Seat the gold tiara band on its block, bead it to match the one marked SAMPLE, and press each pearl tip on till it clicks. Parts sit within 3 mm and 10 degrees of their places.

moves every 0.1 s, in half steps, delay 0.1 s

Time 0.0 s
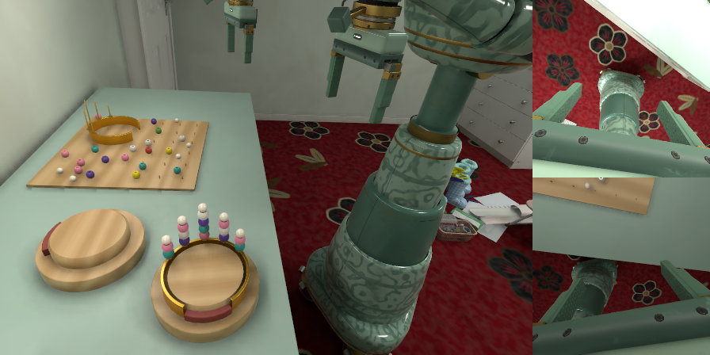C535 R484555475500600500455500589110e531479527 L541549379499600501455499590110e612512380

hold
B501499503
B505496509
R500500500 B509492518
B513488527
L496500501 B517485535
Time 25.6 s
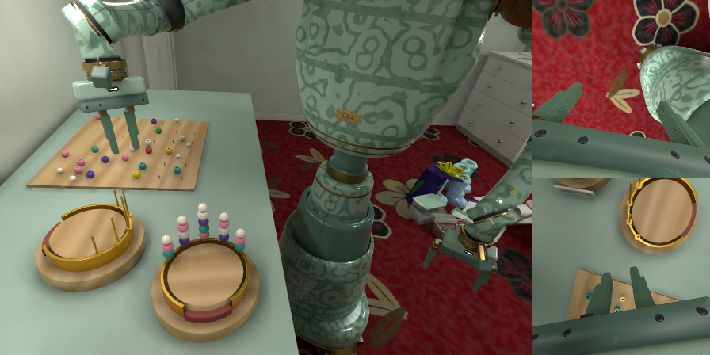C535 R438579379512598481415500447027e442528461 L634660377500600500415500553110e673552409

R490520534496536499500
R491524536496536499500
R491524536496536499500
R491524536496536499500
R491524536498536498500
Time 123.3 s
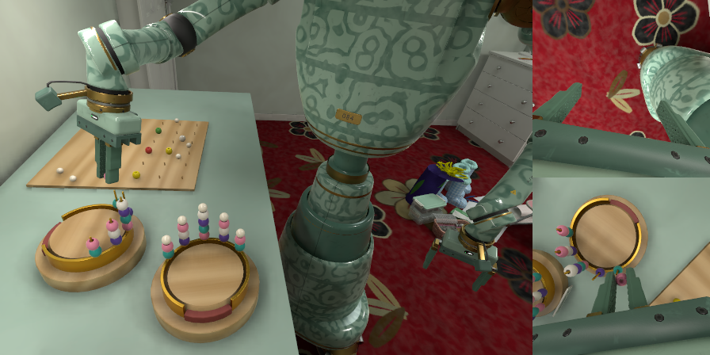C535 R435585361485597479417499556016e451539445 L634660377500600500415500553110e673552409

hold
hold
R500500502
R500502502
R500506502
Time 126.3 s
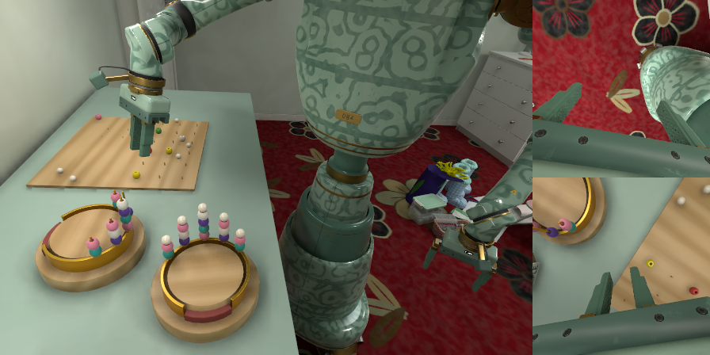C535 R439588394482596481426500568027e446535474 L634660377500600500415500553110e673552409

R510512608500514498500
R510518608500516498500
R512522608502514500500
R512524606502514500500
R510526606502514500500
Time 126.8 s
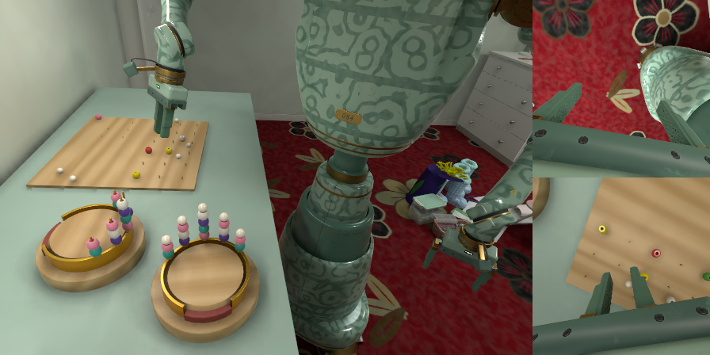C535 R442593423480596483436500577027e445514497 L634660377500600500415500553110e673552409

R509528604500514500500
R510528598500512500500
R511526590500512500500
R507526562
R504524532502504500500
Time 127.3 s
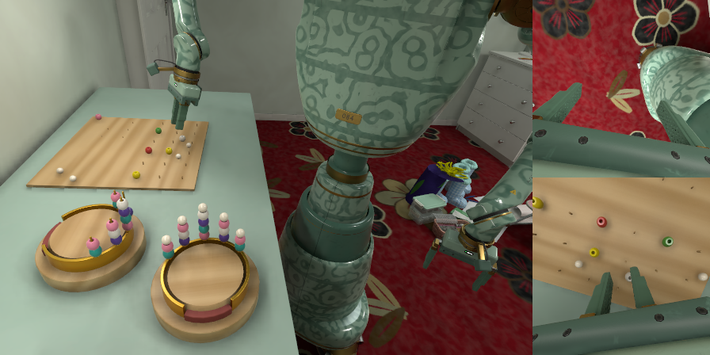C535 R444600450478596486446500584027e445491501 L634660377500600500415500553110e673552409

R501516514
hold
hold
hold
R504510497
R505524495
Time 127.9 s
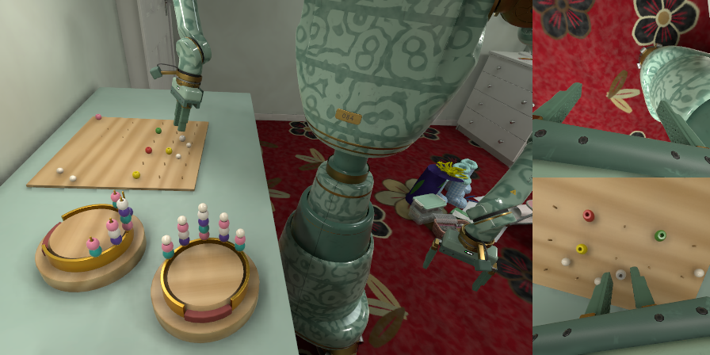C535 R444603452478597487447500585027e446492502 L634660377500600500415500553110e673552409

R504534497
R504536499
R504530499
R500518500
hold
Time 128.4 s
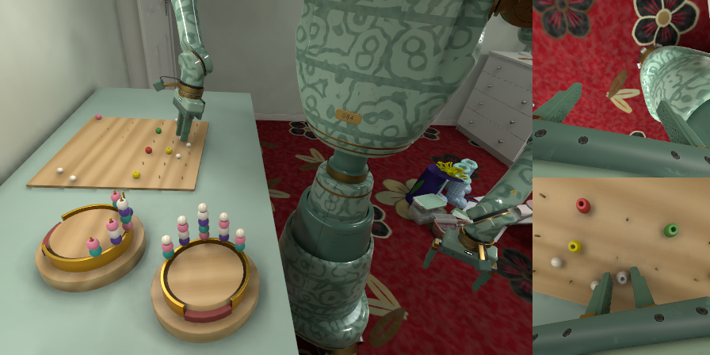C535 R445612451478597487447500585027e446502503 L634660377500600500415500553110e673552409

R500502500
R500500500500500500473
hold
hold
hold
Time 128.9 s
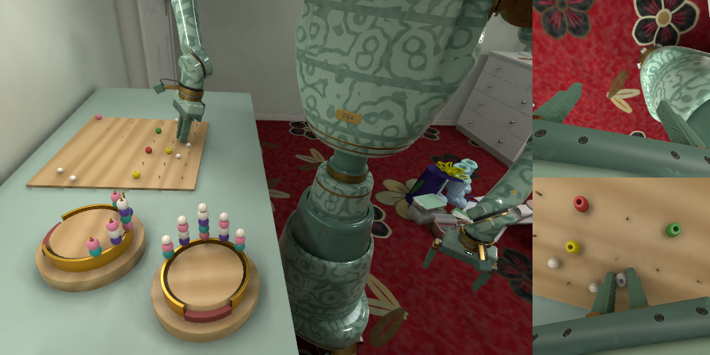C535 R445613451478597487447500585017e446503503 L634660377500600500415500553110e673552409

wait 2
R500484500
R501470494500498500500
R501460471500492498500
R498454445500486498500
R498450425500480500500
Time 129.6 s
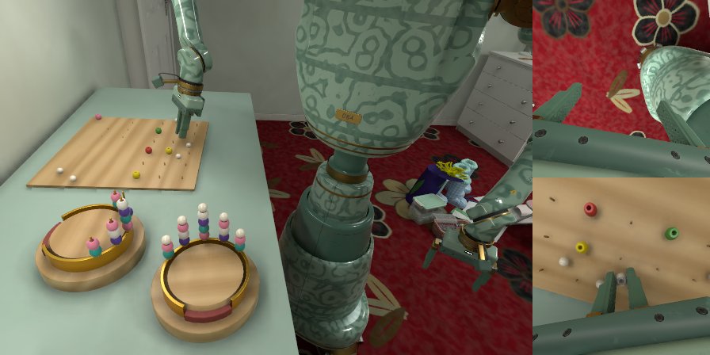C535 R445607449478597486445500584017e446499502 L634660377500600500415500553110e673552409

R496448413500476500500
R497446407500474500500
R499446407500474500500
R497446407498474498500
R497448407498474498500
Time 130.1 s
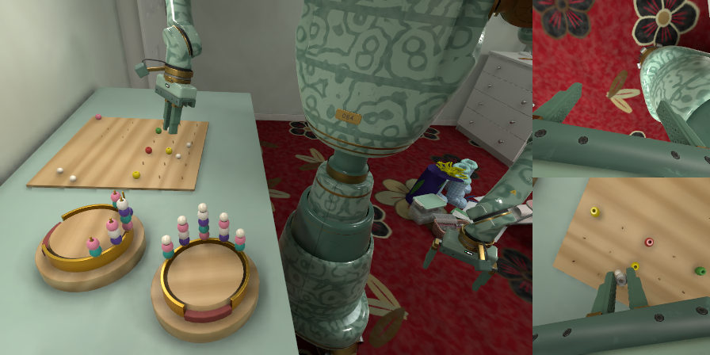C535 R445592425482597482428499569017e445507500 L634660377500600500415500553110e673552409

R498450405500474500500
R498456403500472500500
R495476399500472500500
R497494395500470502500
R497502395498470502500
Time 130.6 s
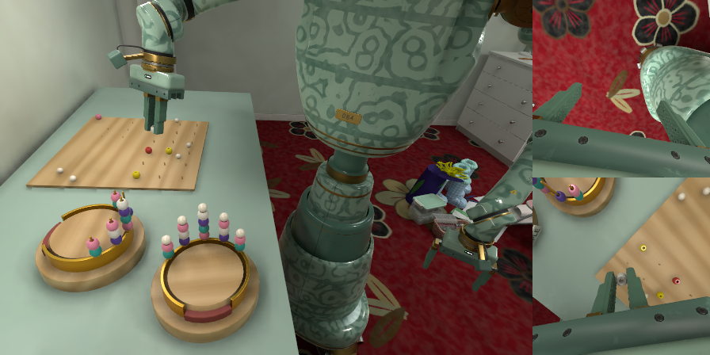C535 R444580398489597478412501547017e444528483 L634660377500600500415500553110e673552409

R496504393498470500500
R497504395498472500500
R497504397498472502500
R498504403498472502500
R496504415498476502500
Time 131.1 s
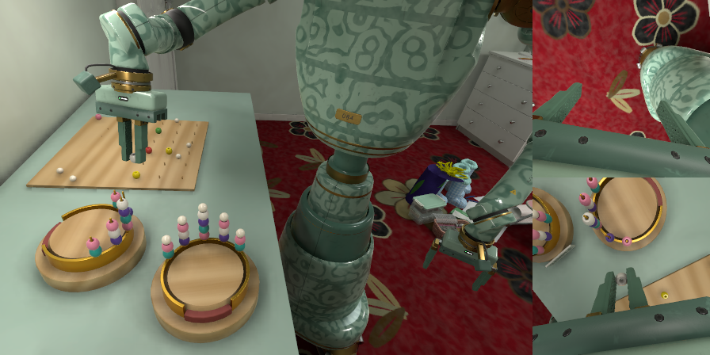C535 R444581369496597475402501520017e448538454 L634660377500600500415500553110e673552409

R497510442498484500500
R496514468498492500500
R496510489
R498504498500500502500
R500502502
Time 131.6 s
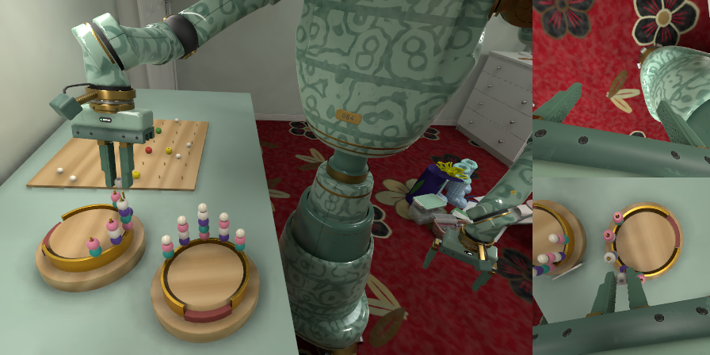C535 R443583354499597474400500506017e452539440 L634660377500600500415500553110e673552409

hold
hold
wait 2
R498500502
hold
hold
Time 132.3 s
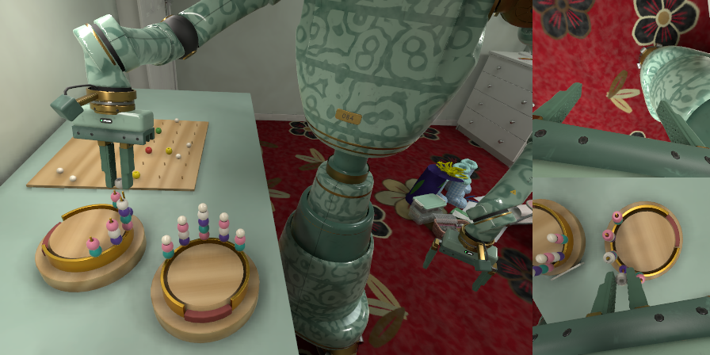C535 R443583355498597474400500506017e452539440 L634660377500600500415500553110e673552409

hold
R502508500
R502516500
R502520500
R500524500
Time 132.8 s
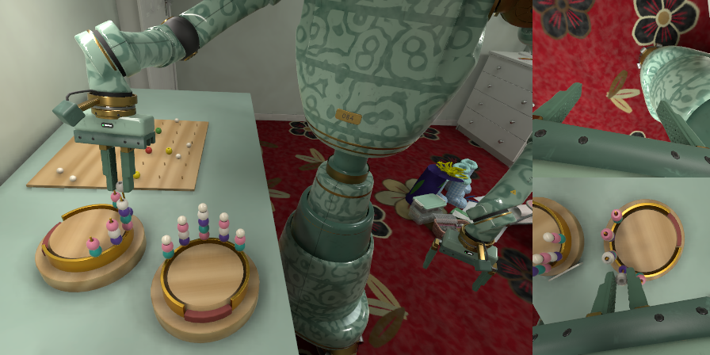C535 R443585355498597474400500506017e452540440 L634660377500600500415500553110e673552409

R500534500
R500544500
R500538500
R500522500
R500510502
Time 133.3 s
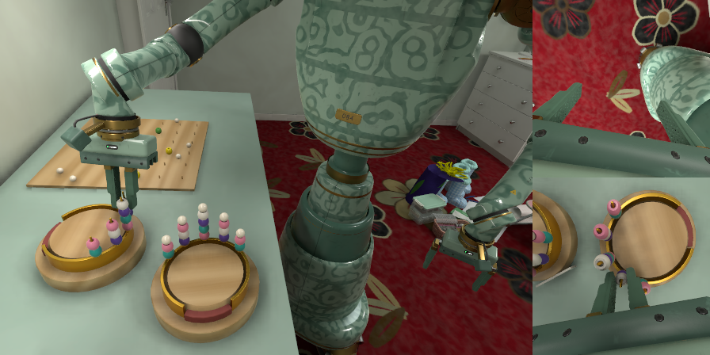C535 R443595354498597474400500506017e455543440 L634660377500600500415500553110e673552409

hold
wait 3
R502498500
R502498498
hold
hold
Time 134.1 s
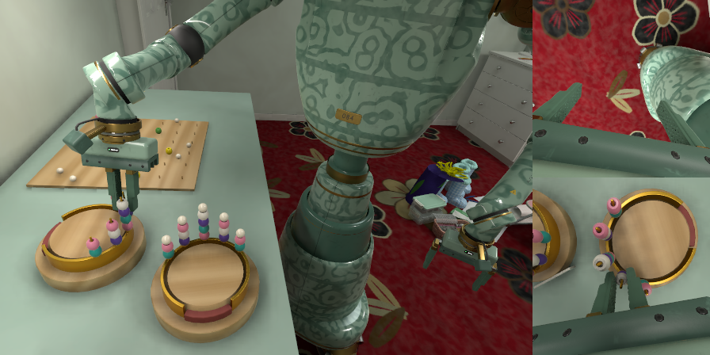C535 R443595354498597474400500506017e455543440 L634660377500600500415500553110e673552409

hold
R500500500500500500510
R500500500500500500507
hold
R500498502
R500490502
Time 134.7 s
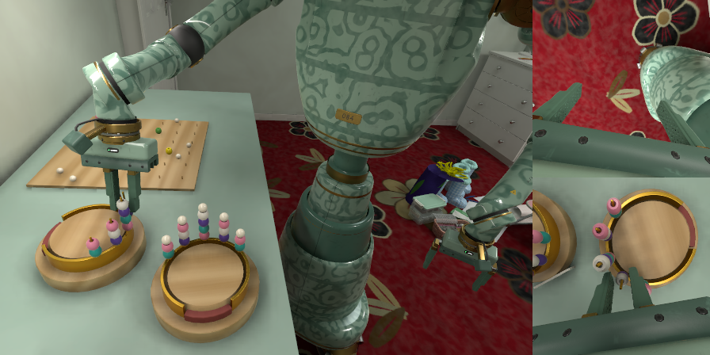C535 R443596354498597474400500506024e455543440 L634660377500600500415500553110e673552409

R500478500
R497462507500502500500
R489444518500506500500
R475448541500514500503
R460472569500524500500
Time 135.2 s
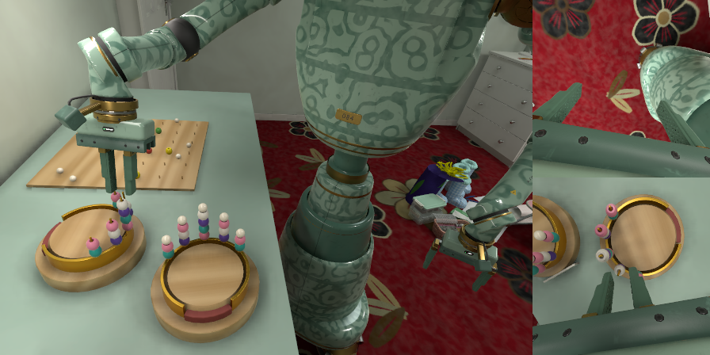C535 R442586357497597474400500509024e452541442 L634660377500600500415500553110e673552409

R449492587500530498500
R444498594500532498500
R446498593502532500500
R446500593502530500500
R446500592500530500500e492476579
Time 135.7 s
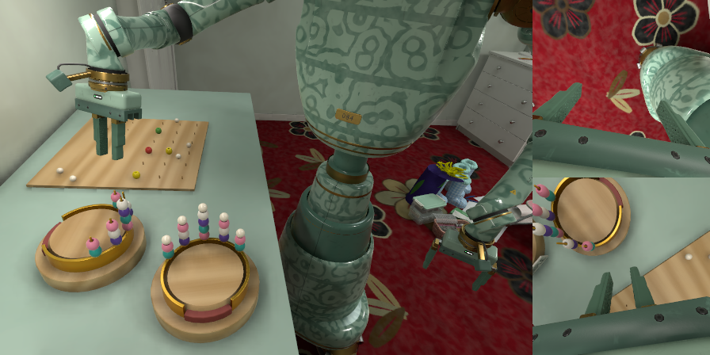C535 R428584381490597476407500537027e446536463 L634660377500600500415500553110e673552409

R446500593500532500500e496472576
R448502593502532500500
R448504591502532500500
R448506591500530500500
R448508591500530500500
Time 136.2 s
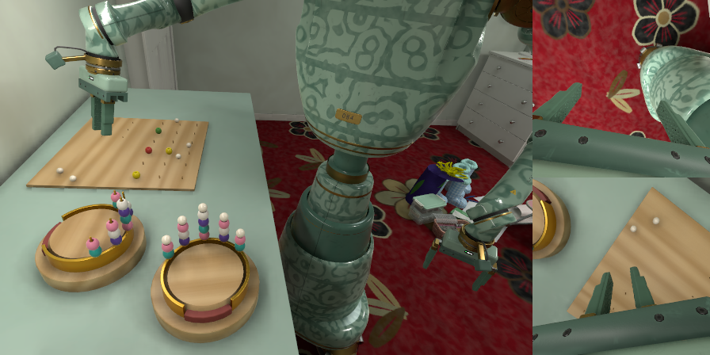C535 R412585406484597480423500563027e444527484 L634660377500600500415500553110e673552409

R448508591500532500500
R448510593500532502500
R448514593500530502500
R448516591500530500500
R448518591500530500500
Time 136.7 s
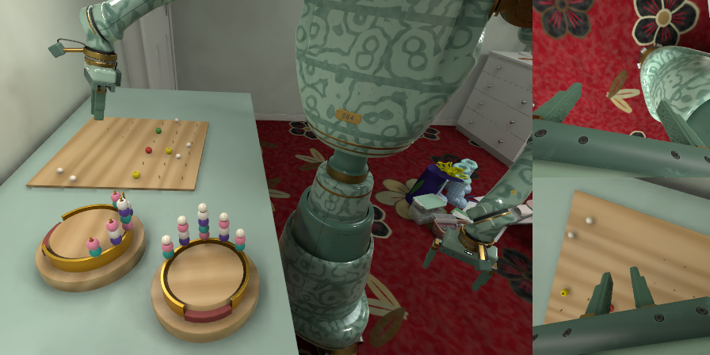C535 R398588431478596485445500583027e444511497 L634660377500600500415500553110e673552409

R450520593502530500500
R450522591502532500500
R450524591500532500500
R450524593500530502500
R452522590500530502500
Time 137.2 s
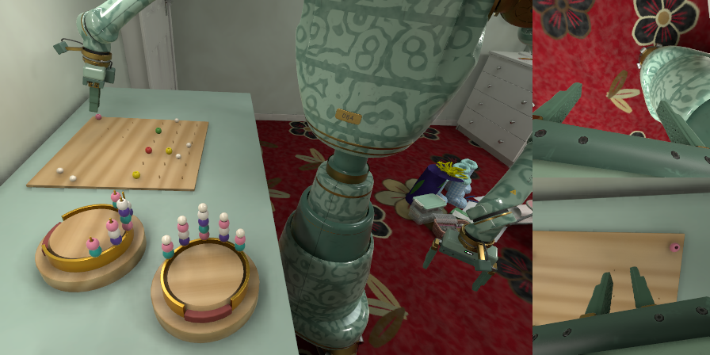C535 R383595457476597492472500596027e445504500 L634660377500600500415500553110e673552409

R453524588500530500500
R455524584502528500500
R465524564502520502500
R482524536500512502500
R495518515500506500500
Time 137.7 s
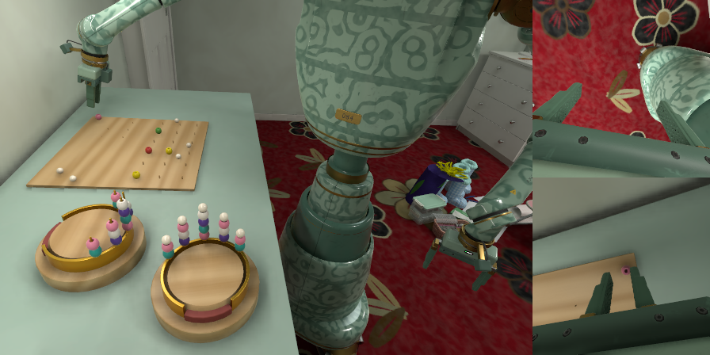C535 R371601478474597499495500600027e446513499 L634660377500600500415500553110e673552409

hold
hold
R500500500
hold
hold
R500512498
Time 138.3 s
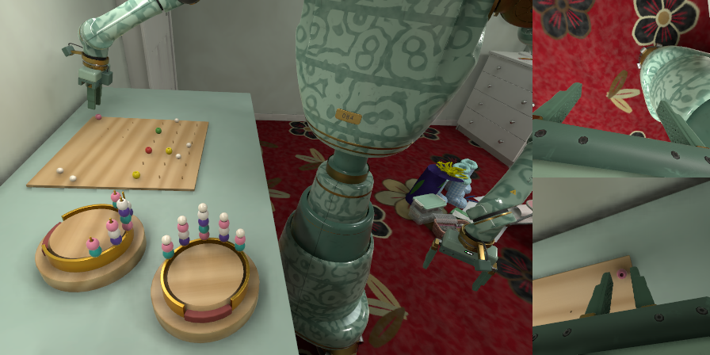C535 R371603479474597499497500600027e446516498 L634660377500600500415500553110e673552409

R502524498
R502536498
R502540498
R502532498
R500518500
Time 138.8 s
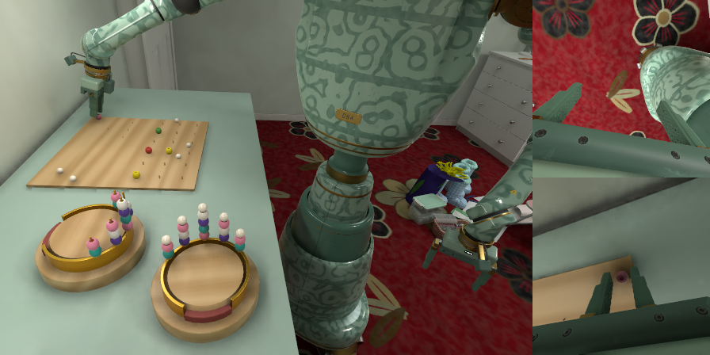C535 R371610478475597499497500600027e447523495 L634660377500600500415500553110e673552409

R500508500
hold
hold
R500498500500500500473
hold
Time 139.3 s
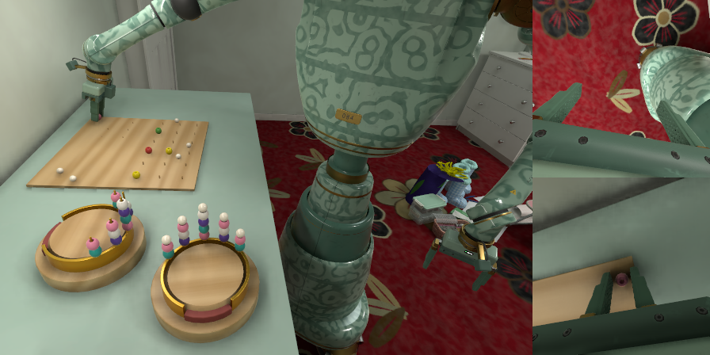C535 R371613478474597499497500600027e447525494 L634660377500600500415500553110e673552409

hold
hold
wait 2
R502486500
R503472495500498500500
R512464475500492500500
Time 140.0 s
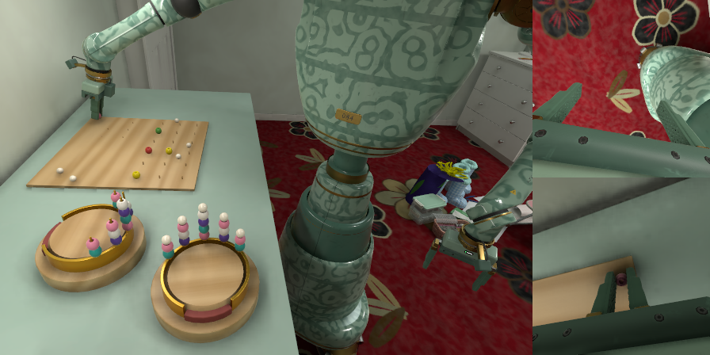C535 R371611478474597499497500600017e447524495 L634660377500600500415500553110e673552409

R526460452500486500500
R538460432500478500500
R546460418500474498500
R549460414500472498500
R549462414500472498500
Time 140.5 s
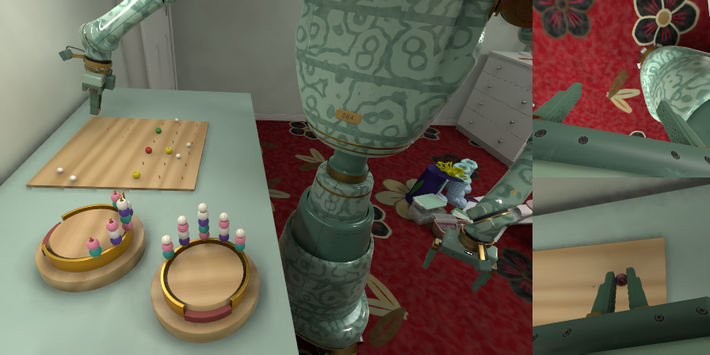C535 R380600462474596495479500598017e445511500 L634660377500600500415500553110e673552409

R549462414500472498500
R547460414498472498500
R547460412498472498500
R549460412500472500500
R549462412500472500500
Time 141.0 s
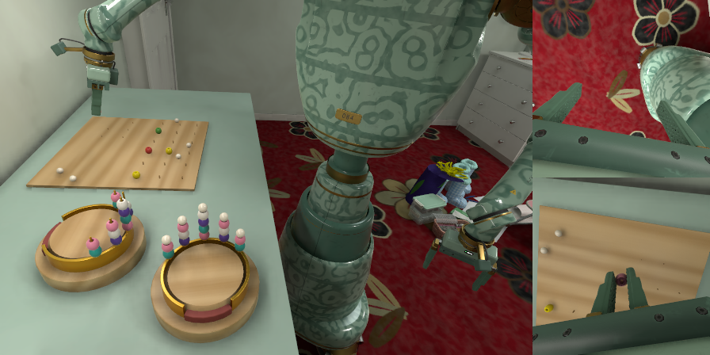C535 R394589438477597488454500589017e445506499 L634660377500600500415500553110e673552409

R549464414500474498500
R549468414500472498500
R549472412500472500500
R550484409500472500500
R552496407500470500500
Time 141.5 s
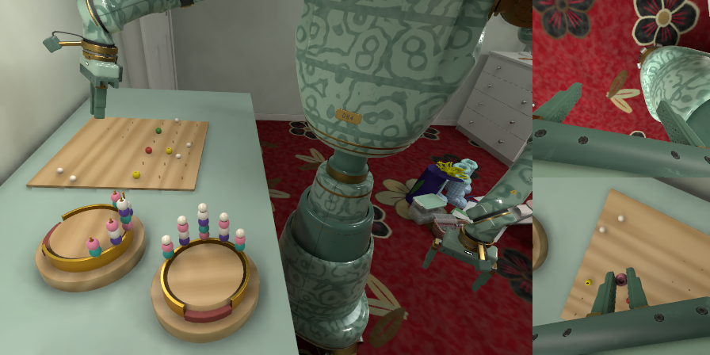C535 R408580414481597483432500573017e444518492 L634660377500600500415500553110e673552409

R554502408500470500500
R554502408498470500500
R552502409498472500500
R552502409500472500500
R554502408500470500500
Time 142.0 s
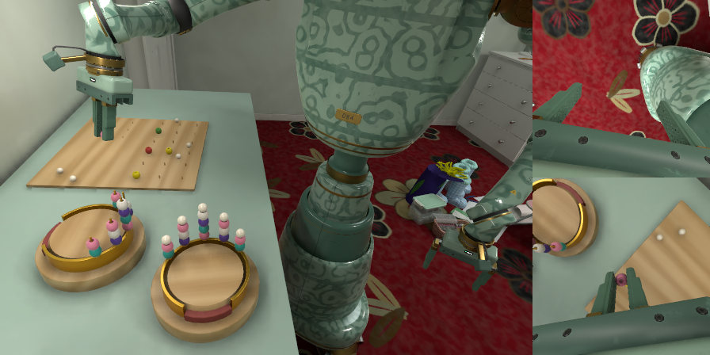C535 R423581389487597478414500551017e444532474 L634660377500600500415500553110e673552409

R554500408498470500500
R552500411498470500500
R552500411500472500500
R550500417500474500500
R542502429498476500500
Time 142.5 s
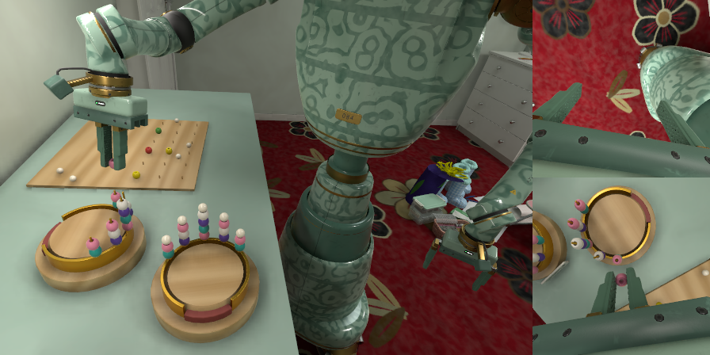C535 R438581363493597475403500525017e448538451 L634660377500600500415500553110e673552409

R528508452498484500500
R516512475500492500500
R506506491
R502502498
hold
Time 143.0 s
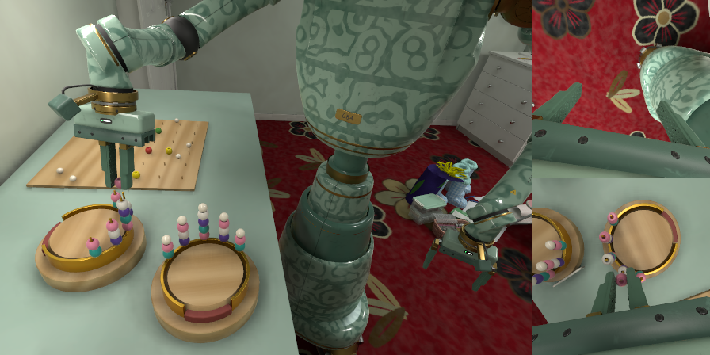C535 R443583354496597475401500515017e453539440 L634660377500600500415500553110e673552409

hold
R500506502
R500512502
R500514500
R500516500
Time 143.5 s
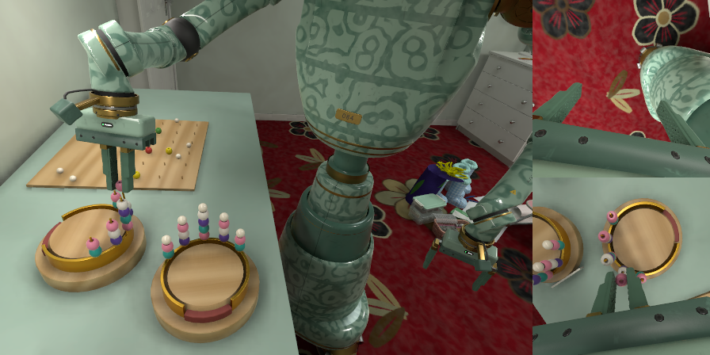C535 R443585354496597475401500515017e453540440 L634660377500600500415500553110e673552409

R500524502
R500530502
R500524500
R500514500
R500506500
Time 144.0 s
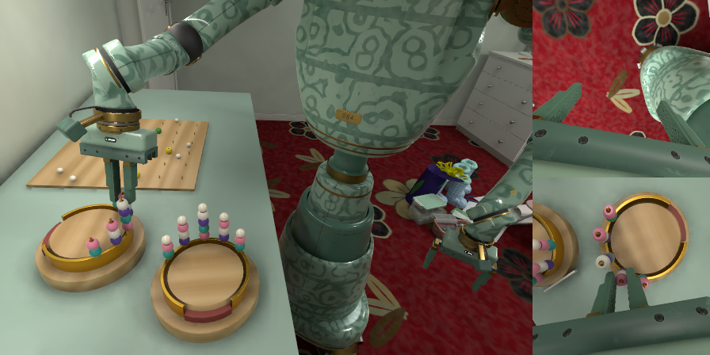C535 R443591354496597475401500515017e455542440 L634660377500600500415500553110e673552409

hold
hold
R500500502500500500510
R500500502500500500508
hold
hold
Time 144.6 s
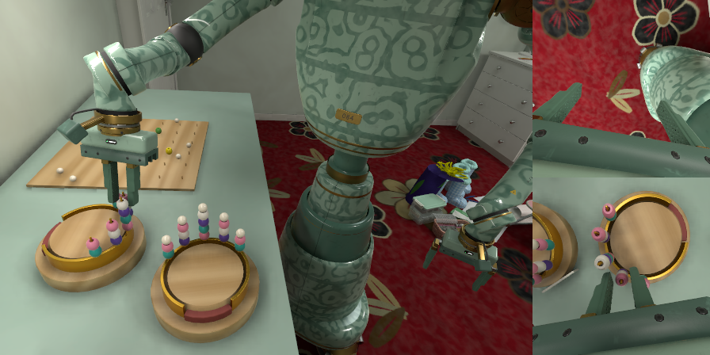C535 R443592354496597474401500515025e455543440 L634660377500600500415500553110e673552409

R500496500
R500484500
R496470503
R479454516498508500497
R456446535498518500500
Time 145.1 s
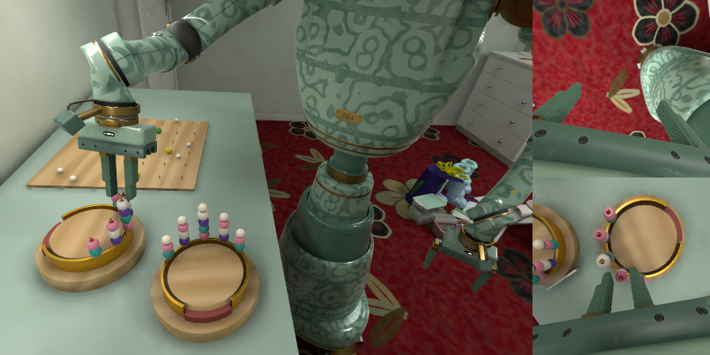C535 R442587355496597474401500516025e454541440 L634660377500600500415500553110e673552409

R434460551498528500500
R420480562498534500500
R415496567496534501500
R413504567496536501500
R413514569498536502500
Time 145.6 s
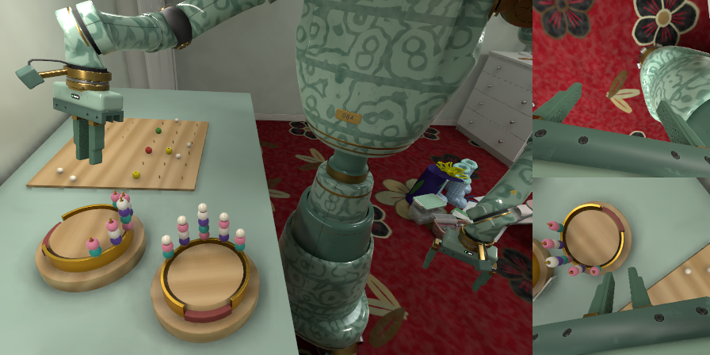C535 R422580370488596474410500543022e447536453 L634660377500600500415500553110e673552409

R417522566498534502500
R418532564496534503500
R420540564497534505500
R422546563499532504500
R426548561498530502500
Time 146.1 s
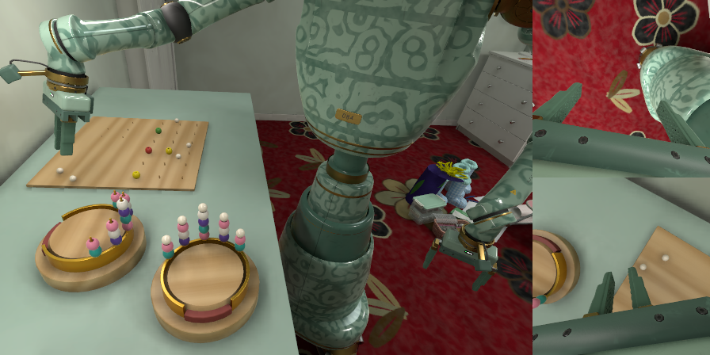C535 R399589388478595477429500570022e445535464 L634660377500600500415500553110e673552409

R431548558498530502500
R437546553499528504500
R458540534499518504500
R481530516498508502500
R495516505
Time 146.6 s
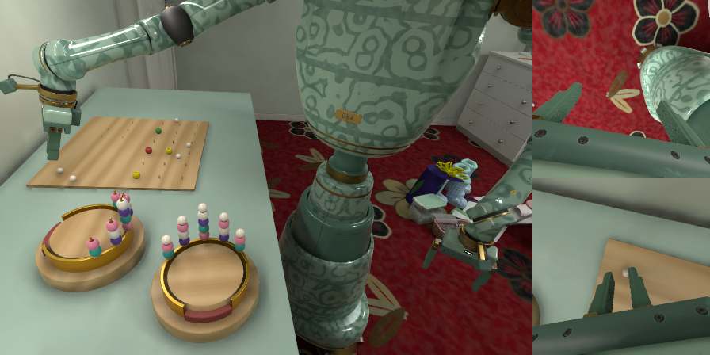C535 R383601401472594482447501585022e446537464 L634660377500600500415500553110e673552409

hold
R500500500
hold
R500500500
R500510500
R500522502
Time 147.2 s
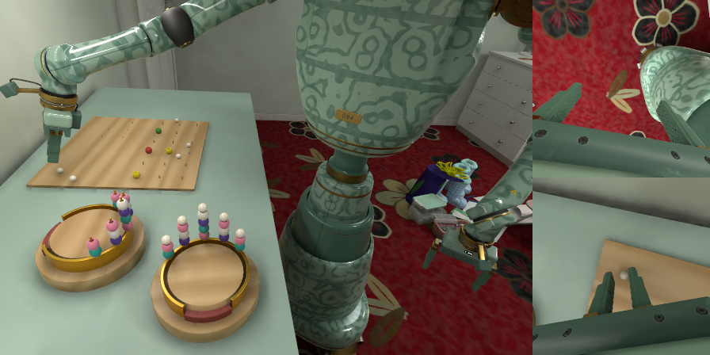C535 R382603401471594482447500585022e447537463 L634660377500600500415500553110e673552409

R500534502
R500540500
R500530500
R500516500
R500506500
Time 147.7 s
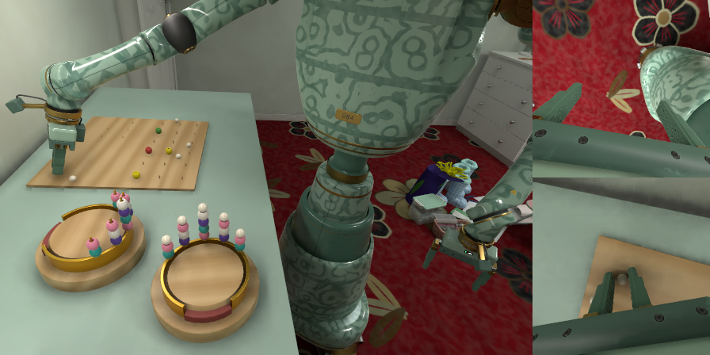C535 R382612401471594482447500585022e448540459 L634660377500600500415500553110e673552409

hold
hold
R500500500500500500478
hold
hold
hold
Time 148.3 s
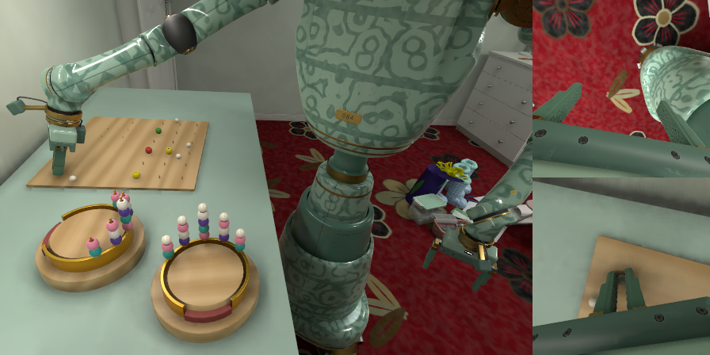C535 R382612401471594482447500585013e449540459 L634660377500600500415500553110e673552409

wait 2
R502484500
R505468495
R518456476500494500500
R536452455500488500500
R549450438502484500500
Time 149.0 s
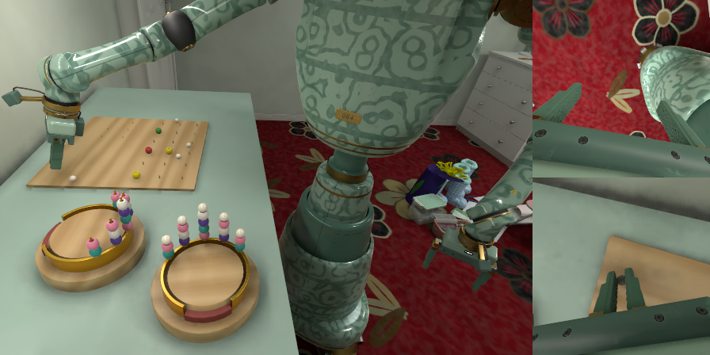C535 R385605397471594481444500583013e448539461 L634660377500600500415500553110e673552409

R555448427502482500500
R559448422500482500500
R561448422500482498500
R561446423500480498500
R561450422500480500500
